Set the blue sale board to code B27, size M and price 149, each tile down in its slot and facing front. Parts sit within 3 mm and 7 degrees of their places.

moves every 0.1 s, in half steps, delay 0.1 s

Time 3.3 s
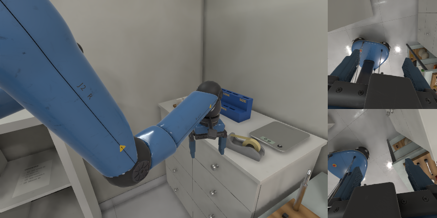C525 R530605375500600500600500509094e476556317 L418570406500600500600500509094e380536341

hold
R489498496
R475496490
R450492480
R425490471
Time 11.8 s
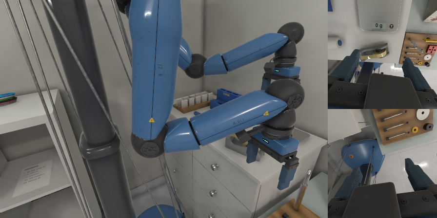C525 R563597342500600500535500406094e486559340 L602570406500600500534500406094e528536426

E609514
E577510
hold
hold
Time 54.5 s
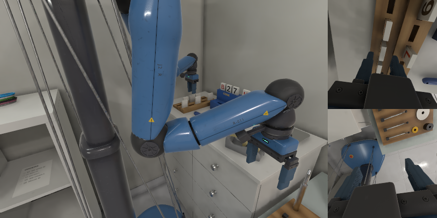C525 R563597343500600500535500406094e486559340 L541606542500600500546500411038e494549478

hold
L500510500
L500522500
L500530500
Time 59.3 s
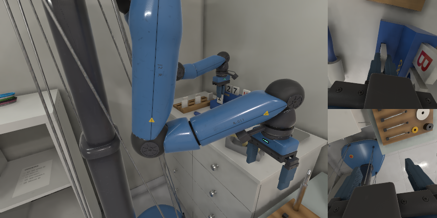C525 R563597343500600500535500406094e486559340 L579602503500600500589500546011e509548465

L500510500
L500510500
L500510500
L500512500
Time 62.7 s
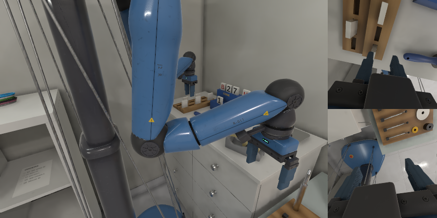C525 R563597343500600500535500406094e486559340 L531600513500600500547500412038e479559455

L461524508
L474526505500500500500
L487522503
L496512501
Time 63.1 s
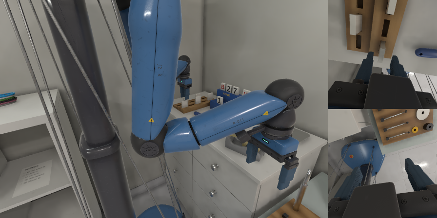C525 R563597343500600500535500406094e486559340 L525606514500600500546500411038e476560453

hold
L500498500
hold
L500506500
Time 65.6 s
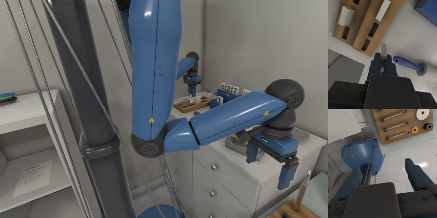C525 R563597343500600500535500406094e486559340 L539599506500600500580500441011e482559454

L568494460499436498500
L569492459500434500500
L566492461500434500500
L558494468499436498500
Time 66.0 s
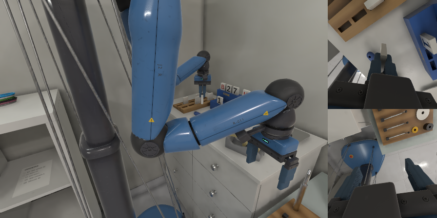C525 R563597343500600500535500406094e486559340 L555598497499600500599501486011e490557456

L552494472500436497500
L546494477500436497500
L553496480499446498500
L571494481500464500500
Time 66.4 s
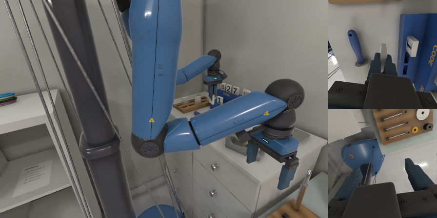C525 R563597343500600500535500406094e486559340 L566597491500600500594500534011e497555457

L579496492500482500500
L576502510
L553510517
L527518512
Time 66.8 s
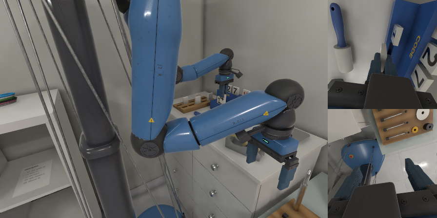C525 R564597342500600500535500406094e486559340 L582597491499600500589500545011e510548460

L508518507
L500508503
hold
hold
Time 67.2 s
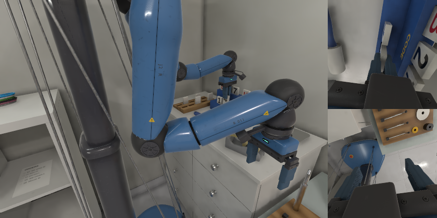C525 R563597343500600500535500406094e486559340 L585600492500600500589500545011e511548461

hold
L502502499
L500506500
L500508500
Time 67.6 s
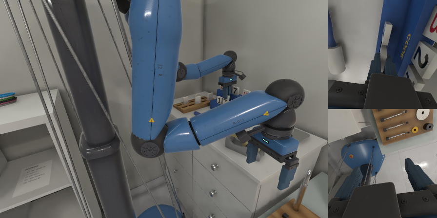C525 R564597343500600500535500406094e486559340 L585600492500600500589500545011e511548461

L499510498
L499510498
L499510498
L500510500
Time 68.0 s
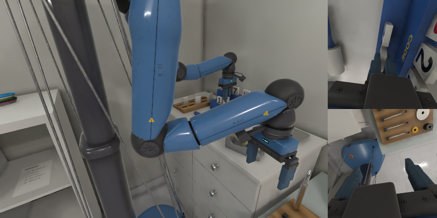C525 R563597343500600500535500406094e486559340 L585602492500600500589500545011e511548460

L500510500
L500510500
L498510501
L500510500
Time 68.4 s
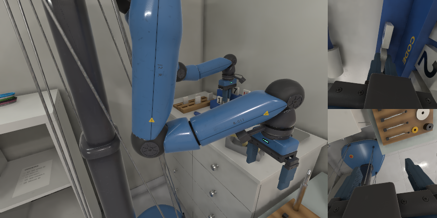C525 R563597343500600500535500406094e486559340 L585605492500600500589500545011e511548460

L500508500
hold
hold
hold
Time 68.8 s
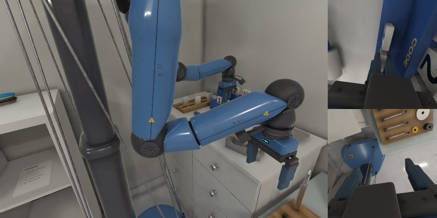C525 R563597343500600500535500406094e486559340 L585606492500600500589500545011e511548460

L499500498500500500514
hold
hold
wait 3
L500490500
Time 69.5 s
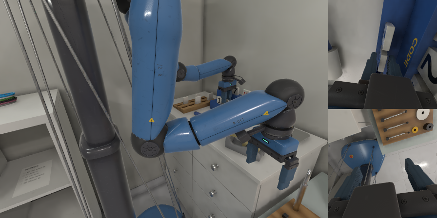C525 R563597343500600500535500406094e486559340 L585606491500600500589500545025e511548460

L501476502
L499452506
L497426512
L494422522500504500513
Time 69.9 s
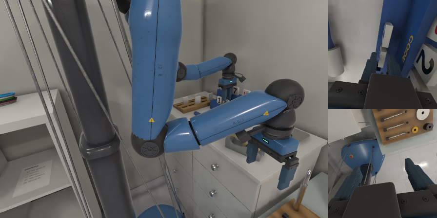C525 R563597343500600500535500406094e486559340 L584599492500600500589500545025e511547461

L491438535500514500500
L489460539501530502500
L491480535501546502500
L491490537501558502500
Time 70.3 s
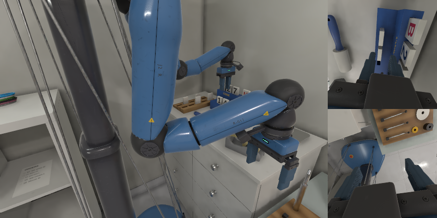C525 R563597342500600500535500406094e486559340 L583587499500600501594499534037e513546464

L486490551503562500500
L484490561503560500500
L482492565503560500500
L483490566503562500500
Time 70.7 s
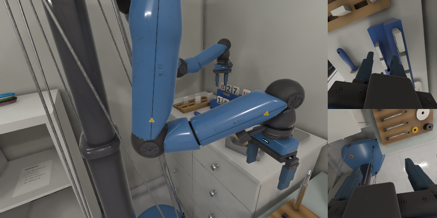C525 R563597342500600500535500406094e486559340 L580585511501600502599500483038e513544470

L485490565503562500500
L485492562502562499500
L486492557502562499500
L486496551503560500500
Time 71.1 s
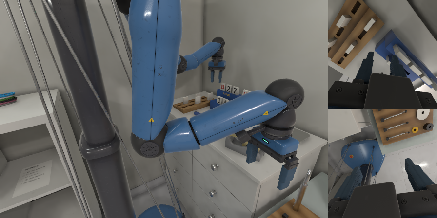C525 R563597343500600500535500406094e486559340 L576583525503600502580499440038e513541477

L489500544502560499500
L491506537502550499500
L490514536502532499500
L492524532502516499500
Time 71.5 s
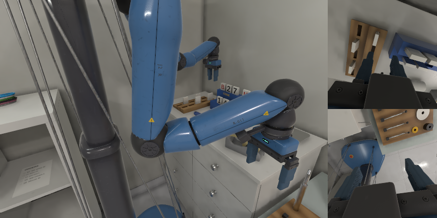C525 R563597343500600500535500406094e486559340 L574584534504600502552500415038e512539481

L494538522500506500500
L496546511
L498548504
L498550501
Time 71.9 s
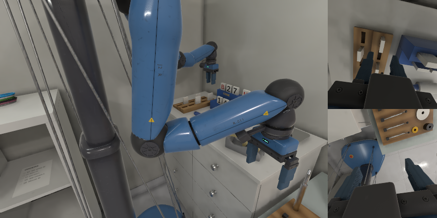C525 R563597343500600500535500406094e486559340 L573593539504600501546499411038e512538484

L500550500
L500546500
L500538500
L500524500
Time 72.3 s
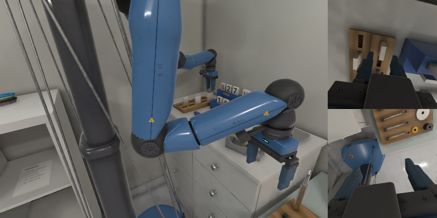C525 R563597343500600500535500406094e486559340 L573604539504600502546500411038e512537484

L500510500
hold
hold
hold
hold
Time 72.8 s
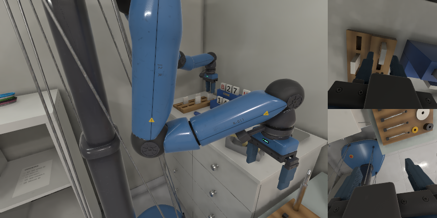C525 R563597343500600500535500406094e486559340 L573606539504600502546500411038e512537484

L500512500
L500526500
L499532498
L500528500502500499462
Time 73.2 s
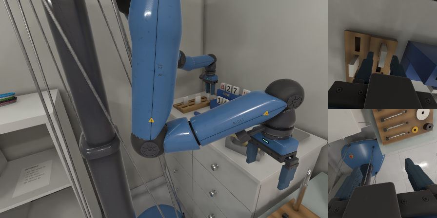C525 R563597343500600500535500406094e486559340 L573611539504600502546500411038e513536484

L500516500
L499504498500500500500
L499500498
hold
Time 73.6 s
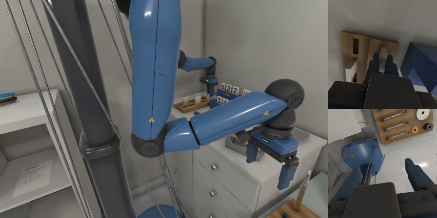C525 R563597343500600500535500406094e486559340 L573613539505600502546500411011e513536485

hold
L500496500
L500482500
L500464497
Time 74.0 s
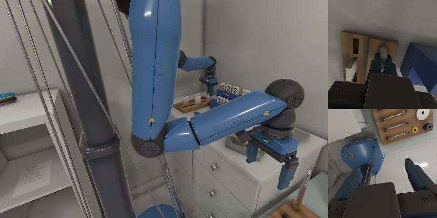C525 R563597343500600500535500406094e486559340 L573611539505600502546500411011e513537484

L499438486
L498422471500498500500
L497438454500486500500
L498464441498470501500
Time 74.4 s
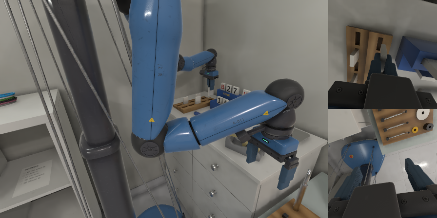C525 R563597343500600500535500406094e486559340 L573597533505600503550500413011e509542479

L498486441498454501500
L499496440498442501500
L499500427500438500500
L497500411500436500500
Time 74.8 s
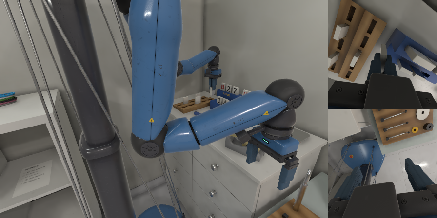C525 R563597343500600500535500406094e486559340 L572595519503600504580500441011e506548470

L495500402500436500500
L495500402499436498500
L495500402499436498500
L497500404497436500500
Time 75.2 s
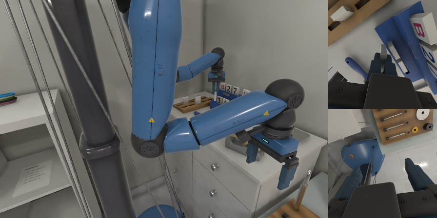C525 R563597342500600500535500406094e486559340 L571595497501600506599500486011e501553459

L498502418498434501500
L501502433498436501500
L508500441499442498500
L520500447499450498500
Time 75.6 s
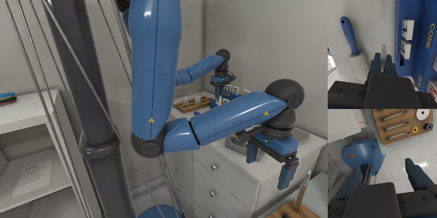C525 R563597343500600500535500406094e486559340 L571596481499600505595500533011e499555453

L551500468500470500500
L579500494500490500500
L575502513
L557508522
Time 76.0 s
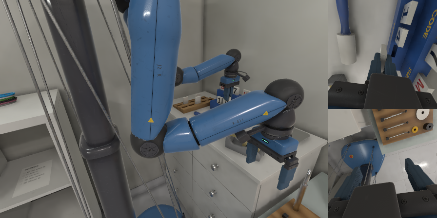C525 R563597342500600500535500406094e486559340 L585596478497600505589500545011e511549454

L535516519
L516520511
L504512505
hold
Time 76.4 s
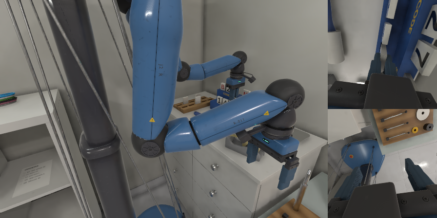C525 R563597343500600500535500406094e486559340 L590600481498600505589500545011e515546456

hold
hold
L500502500
L500504500
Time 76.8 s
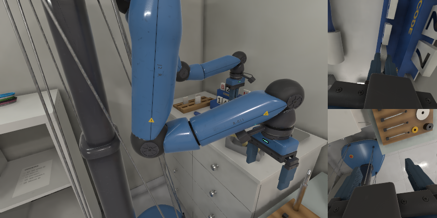C525 R563597343500600500535500406094e486559340 L590600481498600505589500545011e515547456

L500508500500498500500
L500508500
L499510498
L499510498
